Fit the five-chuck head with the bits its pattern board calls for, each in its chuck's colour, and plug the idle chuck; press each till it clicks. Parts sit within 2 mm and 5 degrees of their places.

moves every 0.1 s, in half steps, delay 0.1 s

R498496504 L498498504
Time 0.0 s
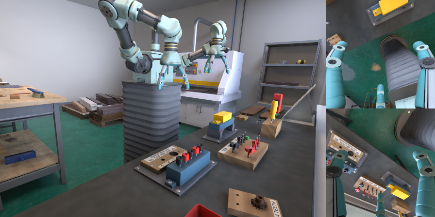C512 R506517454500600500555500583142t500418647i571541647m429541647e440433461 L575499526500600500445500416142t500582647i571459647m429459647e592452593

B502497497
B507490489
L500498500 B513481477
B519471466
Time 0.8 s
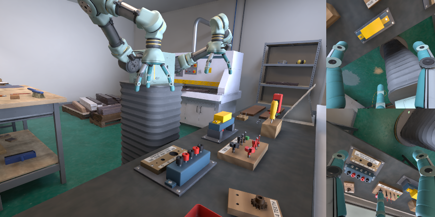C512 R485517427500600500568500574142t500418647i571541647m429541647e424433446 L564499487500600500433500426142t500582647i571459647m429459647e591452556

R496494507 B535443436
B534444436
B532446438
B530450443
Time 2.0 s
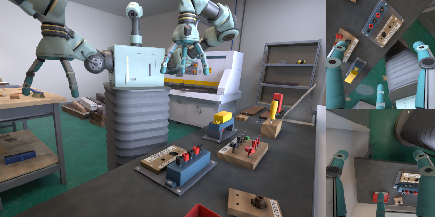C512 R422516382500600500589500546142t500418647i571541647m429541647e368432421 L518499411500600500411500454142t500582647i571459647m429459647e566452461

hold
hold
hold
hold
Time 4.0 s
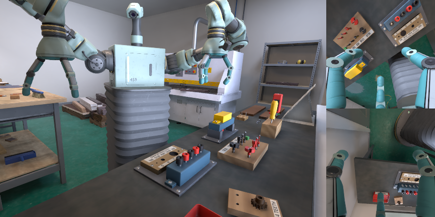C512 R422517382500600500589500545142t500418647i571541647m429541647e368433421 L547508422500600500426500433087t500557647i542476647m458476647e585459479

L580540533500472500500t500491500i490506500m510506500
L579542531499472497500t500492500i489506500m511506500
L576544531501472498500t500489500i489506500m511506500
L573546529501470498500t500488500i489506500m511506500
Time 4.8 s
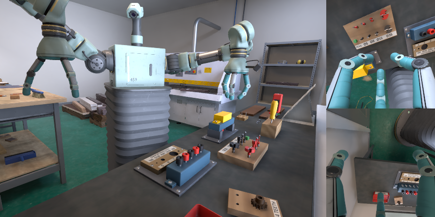C512 R422517382500600500589500545142t500418647i571541647m429541647e368433421 L574525433500600500454500411035t500528646i521488646m479488646e597473499

L563560527500474500500t500484493i476514487m524514487
L561562526500476500500t500497500i499500500m501500500
L558566524498476499500t500487496i487507493m513507493
L553570524500478500500t500505504i512493506m488493506
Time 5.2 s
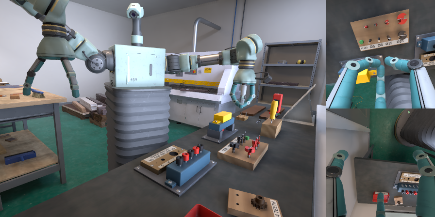C512 R422517382500600500589500545142t500418647i571541647m429541647e368433421 L584535436500600500466500406011t500519644i510494642m490494642e600478504

L548574521500480500500t500504503
L541578517501482498500
L531582514499486497500
L518578509498490499500
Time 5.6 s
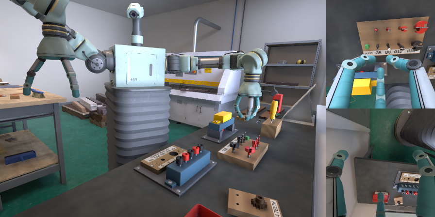C512 R422517382500600500589500545142t500418647i571541647m429541647e368433421 L592548439500600500477500403026t500522647i518489646m482489646e601485509

L508570506
L501546503
hold
hold
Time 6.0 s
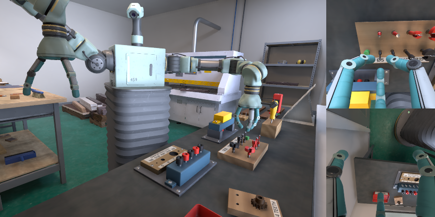C512 R423517382500600500589500545142t500418647i571541647m429541647e368433421 L594559440500600500481500402028t500522647i519489646m481489646e602492510

hold
hold
L499498502
hold
L498496504
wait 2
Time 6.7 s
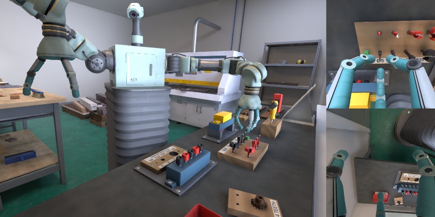C512 R422517382500600500589500546142t500418647i571541647m429541647e368433421 L594559440500600500480500402028t500522647i519489646m481489646e602492510

hold
L501516503t500496500i497502500m503502500
L500534504501500498500t500495500i496502500m504502500
L500552504t500495500i496502500m504502500
L498556504t500495500i496503500m504503500
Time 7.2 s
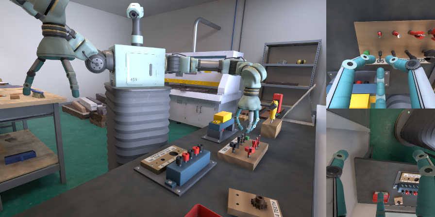C512 R422517382500600500589500545142t500418647i571541647m429541647e368433421 L594563441500600500481500402021t500519647i516490646m484490646e602494510

L499550502t500495500i496503500m504503500
L499540502t500495500i496503500m504503500
L499524502t500495500i496502500m504502500
Lt500495500i496502500m504502500
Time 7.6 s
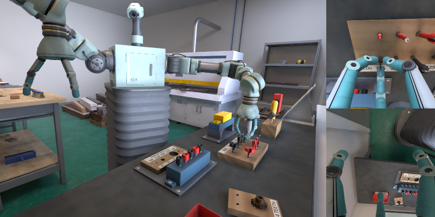C512 R422517382500600500589500545142t500418647i571541647m429541647e368433421 L594571441500600500480500402012t500513647i513493647m487493647e601497509

Lt500495500i496502500m504502500
Lt500499499i498501499m502501499
Lt500494496i491505495m508505495
Lt500488493i485509490m515509490
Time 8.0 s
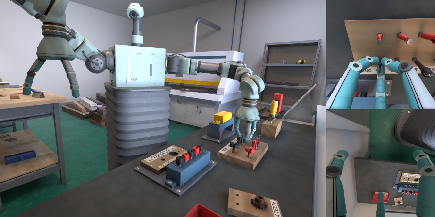C512 R422517382500600500589500546142t500418647i571541647m429541647e368433421 L594572440501600500480500402006t500510647i511494647m490494647e601498509

Lt500485491i481511487m519511487
Lt500486492m518510488
L499484502i483510488
L499462502m519509488
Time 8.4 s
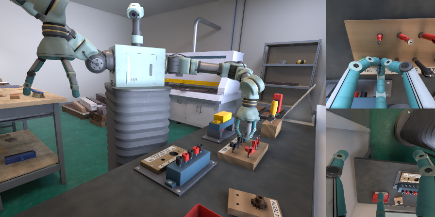C512 R423517382500600500589500545142t500418647i571541647m429541647e368433421 L594572441501600500480500402003t500508646i509495646m490495646e601498509

L494432499
L486406493
L469394477
L444400457
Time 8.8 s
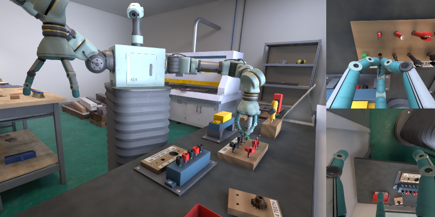C512 R423517382500600500589500545142t500418647i571541647m429541647e368433421 L593564440501600500481500402003t500508646i509495646m490495646e602494510

L422416438
L406432425
L400446420
L396456418
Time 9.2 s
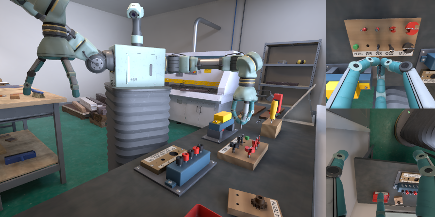C512 R422517382500600500589500545142t500418647i571541647m429541647e368433421 L582549431501600500480500402003t500508646i509495646m490495646e599487499

L395466417
L393472416
L394478414499500502500
L394482414
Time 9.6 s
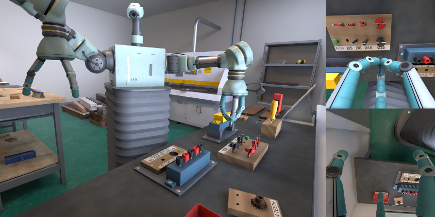C512 R422517382500600500589500546142t500418647i571541647m429541647e368433421 L565543416501600500480501402003t500508646i509495646m490495646e592483481

L394488414m520508487
L391492415
L391496415
L393500416
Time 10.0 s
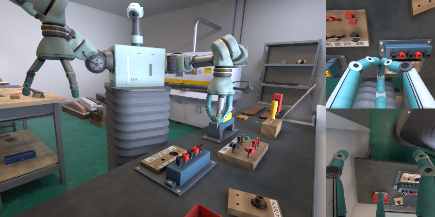C512 R422517382500600500589500545142t500418647i571541647m429541647e368433421 L547541401500600501481501402003t500508646i509495646m491495646e580482463

L394504414
L396510415
L398518419
L403530423
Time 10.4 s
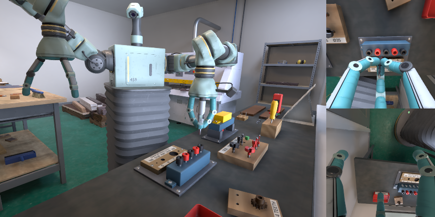C512 R422517382500600500589500545142t500418647i571541647m429541647e368433421 L529541386500600501480501402003t500508646i509495646m491495646e562482448

L423540441
L453550464e433548469
L482544488e469544486
L497528501e488530493
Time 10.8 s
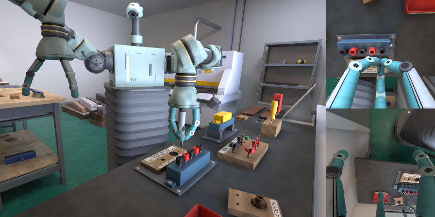C512 R422517382500600500589500545142t500418647i571541647m429541647e368433421 L514548374500600501480501402003t500508646i509495646m491495646e545487438

hold
hold
hold
hold
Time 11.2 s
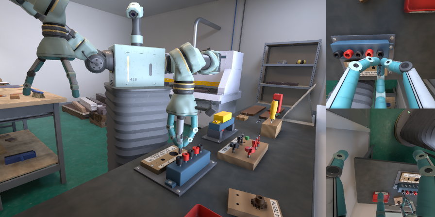C512 R422517382500600500589500546142t500418647i571541647m429541647e368432421 L514552374500600500481500402003t500508646i509495646m491495646e544490438

hold
hold
L504496505
hold
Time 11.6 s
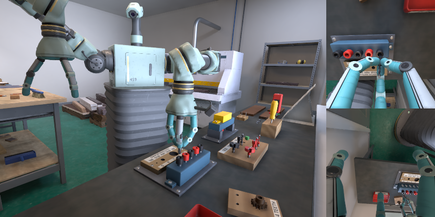C512 R422517382500600500589500545142t500418647i571541647m429541647e368432421 L514552374500600500480500402003t500508646i509495646m491495646e544490438

Lt500488493i482509488
hold
hold
L502504505
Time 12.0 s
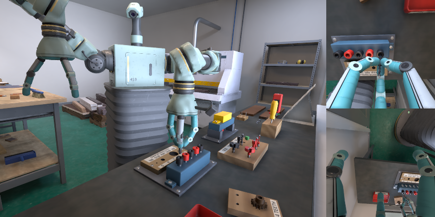C512 R422517382500600500589500546142t500418647i571541647m429541647e368432421 L514552374500600500480500402003t500508646i509495646m491495646e545490438

L502510505
L502514505
L503512504
L503516504
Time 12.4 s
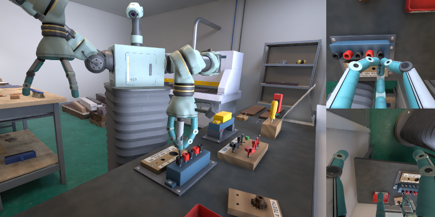C512 R422517382500600500589500545142t500418647i571541647m429541647e368432421 L514554374500600500480500402003t500508646i509495646m491495646e545492438

L500522504
L500518504
hold
hold
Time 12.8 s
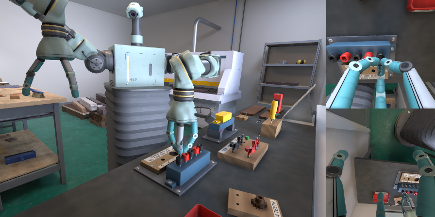C512 R422517382500600500589500546142t500418647i571541647m429541647e368432421 L514557374500600500481500402003t500508646i509495646m491495646e545493438

L501508503i481510487m520508487
L501516503
L501522503
L502524505
L502524505
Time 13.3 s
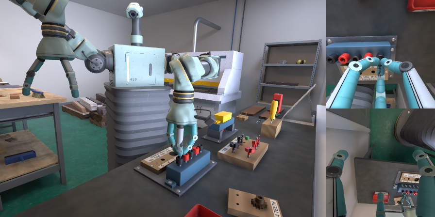C512 R422517382500600500589500545142t500418647i571541647m429541647e368432421 L514559374500600500480500402003t500508645i509495646m491495645e544495438

L502528505
hold
hold
Lt500486492i482511488m518511488
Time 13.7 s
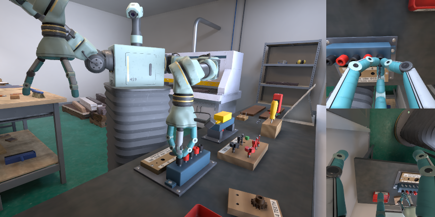C512 R422517382500600500589500545142t500418647i571541647m429541647e369432420 L514560374500600500481500402003t500508645i509495645m491495645e544496438

hold
hold
L502510505t500493497i490505495m510505495
L502504505t500501500i499500500m501500500
L502496505t500501500i501499500m499499500
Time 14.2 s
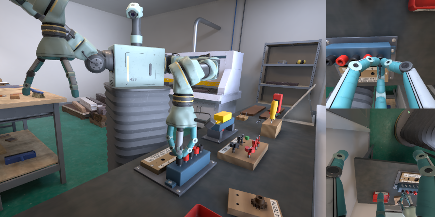C512 R422517382500600500589500545142t500418647i571541647m429541647e369433420 L514560374500600500480500402003t500508645i509495645m491495645e544496438

L502486505t500502500i502499500m498498500
L502464505t500503500i503498500m497498500
L503440506t500509500i507496500m493496500
L517418518t500510500i507496500m492495500
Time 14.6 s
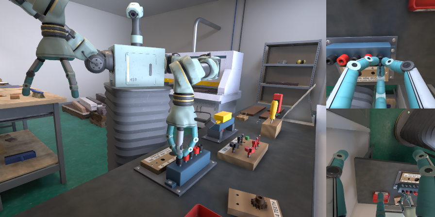C512 R422517382500600500589500546142t500418647i571541647m429541647e368432421 L515559374500600500481500402009t500511646i512494646m488493646e545495438

L537414533i506496501m495496501
L564426554t500504501
L585446570500498500500
L599466582
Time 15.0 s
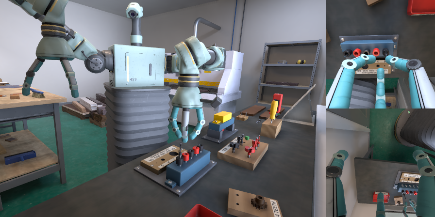C512 R422517382500600500589500546142t500418647i571541647m429541647e368432421 L519546378500600500480500402026t500521646i518490646m481489646e552486441

L603478587500496500500
L604484589502494501500
L604490589502494501500e591502580
L603496587502494501500e586506586
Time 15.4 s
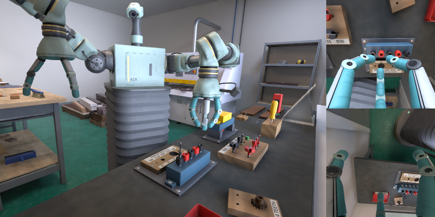C512 R422517382500600500589500546142t500418647i571541647m429541647e368433421 L539541393500600500483500401027t500522647i519489646m481489646e575482458

L603500587500494500500e578508587
L605504588500494500500e575510594
L605508588501494498500
L605514588501494498500
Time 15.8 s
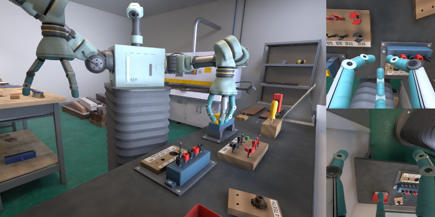C512 R422517382500600500589500545142t500418647i571541647m429541647e368433421 L556541408500600500486500401027t500522647i519489646m481489646e588484474

L604520585500494500500
L603526584500494500500
L599534582
L592546578
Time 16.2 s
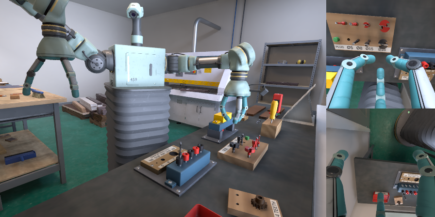C512 R422517382500600500589500545142t500418647i571541647m429541647e368433421 L574545422500600500490500400027t500522647i519489646m481489646e597486491

L582558568
L555564550
L531558528
L511540513
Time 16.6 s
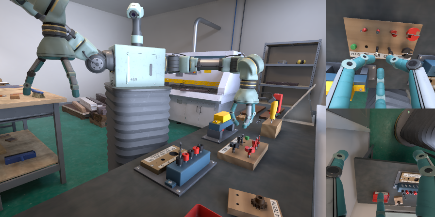C512 R422517382500600500589500545142t500418647i571541647m429541647e368433421 L587555433500600500490500400027t500522647i519489647m481489646e600491502

hold
L499504502
hold
hold
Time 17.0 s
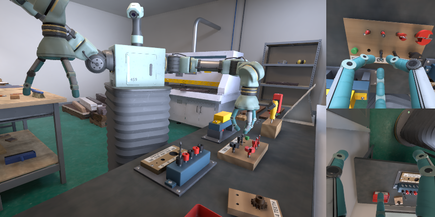C512 R422517382500600500589500545142t500418647i571541647m429541647e368433421 L588559433500600500490500400027t500522647i519489647m481489646e600493503

hold
hold
L498498499
hold
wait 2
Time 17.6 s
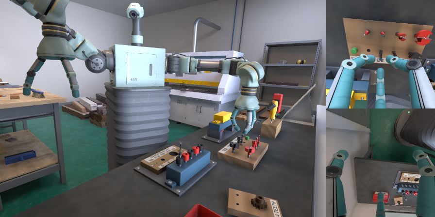C512 R422517382500600500589500546142t500418647i571541647m429541647e368433421 L587559433500600500490500400027t500522647i519489647m481489646e600493502

hold
L497514501t500495500i496502500m504503500
L497534501500498500500
L496552503t500494500i496502500m504503500
L498558504t500495500i496503500m504502500
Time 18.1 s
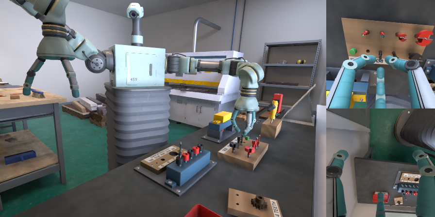C512 R422517382500600500589500545142t500418647i571541647m429541647e368433421 L587561433500600500491500400021t500518647i517490647m484490647e600494502

L499552502t500495500i496503500m504502500
L499542502t500495500i496503500m504502500
L499524502t500495500i495502500m504503500
Lt500495500i495502500m504503500
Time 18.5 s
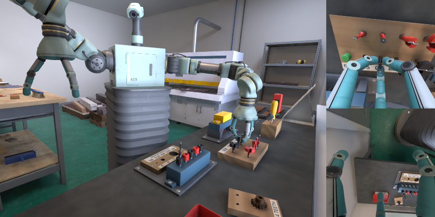C512 R422517382500600500589500545142t500418647i571541647m429541647e368433421 L587571433500600500491500400010t500512647i512493647m488493647e600499501

Lt500498500i499500500m502501500
Lt500494497i493504496m507504496
Lt500489493i486509490m514508490
Lt500485490i480512486m519511486
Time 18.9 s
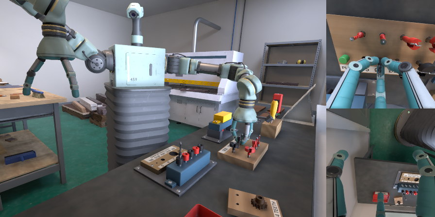C512 R422517382500600500589500546142t500418647i571541647m429541647e368433421 L587572433500600500491500400005t500509647i510494647m490494647e599500501

Lt500486491i481511487
Lm518509489
L499486502t500487493
L499464502m519508488
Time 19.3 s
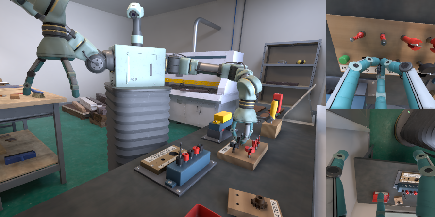C512 R422517382500600500589500545142t500418647i571541647m429541647e368433421 L587572433500600500491500400003t500508645i509494646m490496646e600500501

L496436500
L492408498
L475394487
L453392473
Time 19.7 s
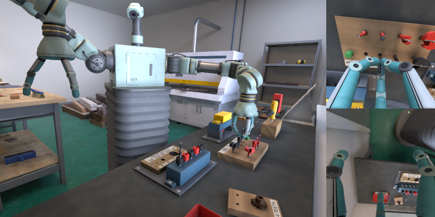C512 R422517382500600500589500545142t500418647i571541647m429541647e368433421 L587564432500600500491500400003t500508646i509494646m490495646e600495502

L428404457
L411422446
L400440438
L392456434t500488493i483512488m520507488
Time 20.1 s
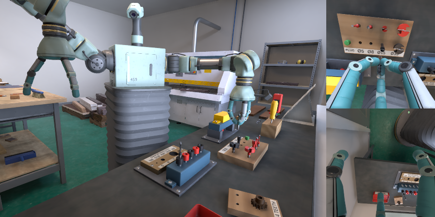C512 R422517382500600500589500545142t500418647i571541647m429541647e368433421 L577548426501600500491500400003t500508646i509494646m490495646e598487494

L390468430
L387478431
L387490431
L387500431499500502500
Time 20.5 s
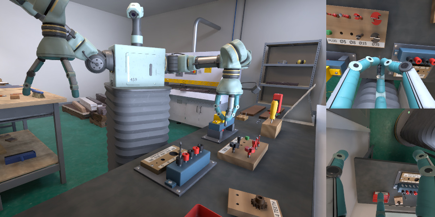C512 R422517382500600500589500546142t500418647i571541647m429541647e368433421 L559542414501600500491500400003t500508646i509495646m491495646e590484477

L392514434
L400528438
L423542453
L453550473
